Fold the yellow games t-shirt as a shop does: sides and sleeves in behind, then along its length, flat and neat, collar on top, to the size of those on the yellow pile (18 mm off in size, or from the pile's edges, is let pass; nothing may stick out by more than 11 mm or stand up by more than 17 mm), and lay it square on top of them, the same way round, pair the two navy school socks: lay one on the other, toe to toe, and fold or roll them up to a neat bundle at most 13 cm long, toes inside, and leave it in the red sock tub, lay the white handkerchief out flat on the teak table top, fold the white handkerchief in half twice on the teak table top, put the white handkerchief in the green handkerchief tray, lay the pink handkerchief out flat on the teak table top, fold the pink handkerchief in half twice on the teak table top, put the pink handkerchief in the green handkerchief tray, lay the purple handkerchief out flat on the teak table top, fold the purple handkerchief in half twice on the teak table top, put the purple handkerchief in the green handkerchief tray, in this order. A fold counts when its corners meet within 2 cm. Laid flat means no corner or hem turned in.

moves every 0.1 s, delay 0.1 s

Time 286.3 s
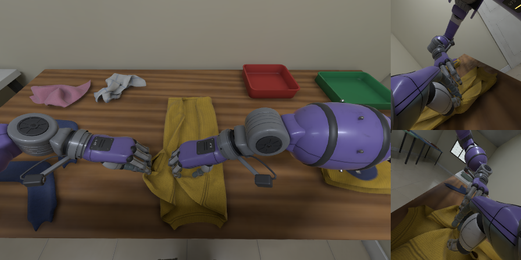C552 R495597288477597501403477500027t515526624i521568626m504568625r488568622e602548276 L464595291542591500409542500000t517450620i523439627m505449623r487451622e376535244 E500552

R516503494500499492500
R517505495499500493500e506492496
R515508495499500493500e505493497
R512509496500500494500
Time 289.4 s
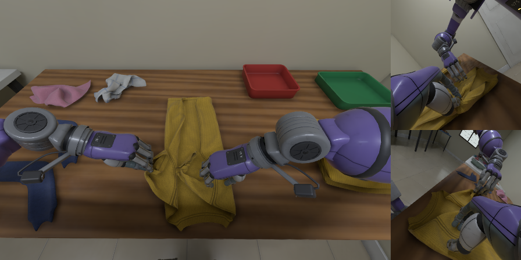C552 R515600284494600500400494501028t515525624i521568626m504568625r488569622e612542265 L467592291539592500408539500000t516450620i522439627m504451623r487451621e376534245 E500552

R508487506500508503500t500498500i500502500m500502500r500502500 L512494500500500504500e503495511
R513485512500510503500 L516494501500500504500e505494516
R518485517500511503500t500498500i500502500m500502500r500502500 L519495501500500505500
R523484524501512503500t500498500i500502500m500502500 L522495500500500505500
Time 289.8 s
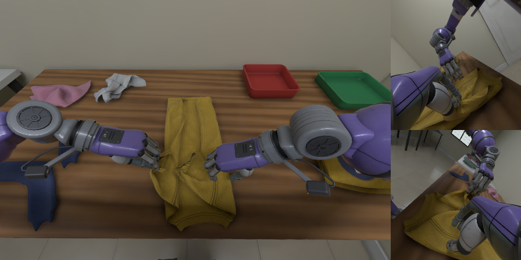C552 R518594287490600501401490511031t515524625i521570626m504570625r488571622e616539260 L472589291534594500406534500000t516450620i522439627m504451623r487451621e377532249 E500552

R526484528501513503500t500498500i500502500m500502500r500502500 L524495500500500505500
R527485530501513503500t500497500i500502500m500502500r500502500 L526496501500500506500
R526488530501513503500i500502500 L526497501500500506500
R521491529501513503500t500497500i500502500m500502500r500502500 L525498501500500505500e517487529
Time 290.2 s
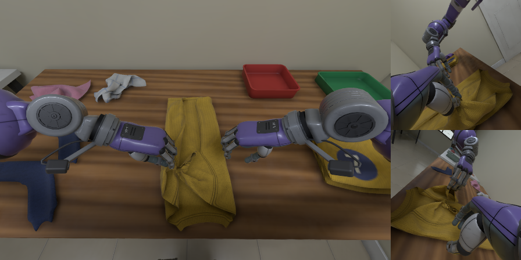C552 R529587298486599505405485528036t515521624i521572626m504573625r488573622e620535251 L481587291526596500404526500000t516450620i522439627m504451623r487451621e382530261 E500552

R517493527501513502500i500502500m500502500 L523499501500500505500e519487528
R513495525501512501500t500498500i500502500m500502500r500502500 L521502501500500504500e519490525
R511496524500512501500i500502500m500502500r500502500 L520505500500500503500e520494523
R510497524501512501500t501498500i500502500m500502500r500502500 L519508500500500503500e519496521
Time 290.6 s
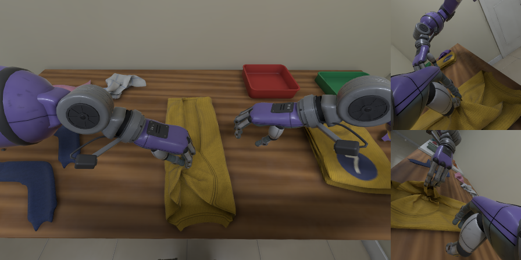C552 R536584310484598508413482545041t514519624i521575626m504575625r488575622e621534248 L491587292519598500402519500000t516450620i522439627m504451623r487451621e390525273 E500552

R508497524501512501500r500502500 L519509501500499503500t505470480e521496521
R507498523501511501500t500498500i500502500m500502500r500502500e498499506 L517511501
R506498521501511500500t500498500m500502500r500502500e497497508 L516512501500500502500
R504498520501510500500t500498500i500502500 L514512500500500502500
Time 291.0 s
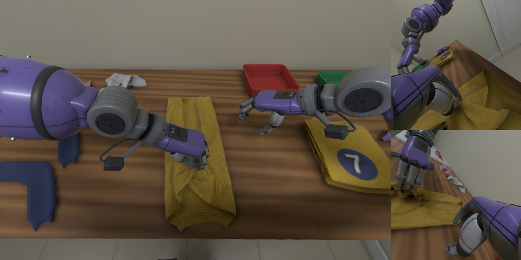C552 R540583320484598512422480560045t515517624i521577626m504577625r488578622e620533251 L499591292515599500401515499000t516450620i522439627m504451623r487451621e399524281 E500552

R503499519501509501500t500498500m500502500r500502500 L513512500500500503500
R502499517501508501500m500501500 L512511501
R502500515500507500500 L511510500501500501500
R501500509500504500500 L506506500501500501500
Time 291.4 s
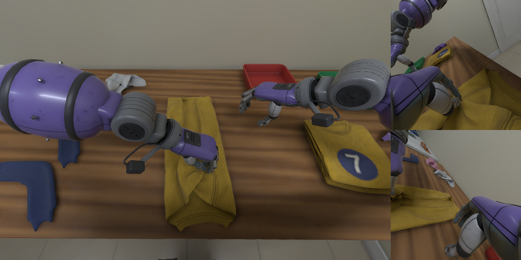C552 R541582329485598515431479570049t515515624i521579626m504579625r488580622e619533254 L505596292512599499401512499000t516450620i522439627m504451623r487451621e406525287 E500552

L502503500
R500500500
hold
hold
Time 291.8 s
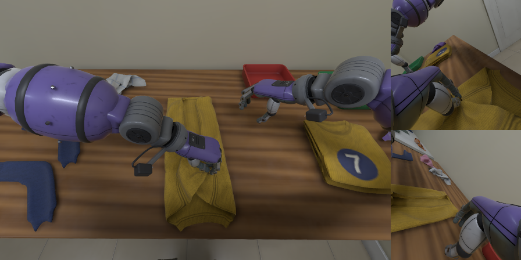C552 R542582331486598515434479572049t515515624i521579626m504579625r488580622e618533255 L506598292511599500401511499000t516450620i522439627m504451623r487451621e408527288 E500552

L501502500
L503505500
L504506501
L504506501t505470481
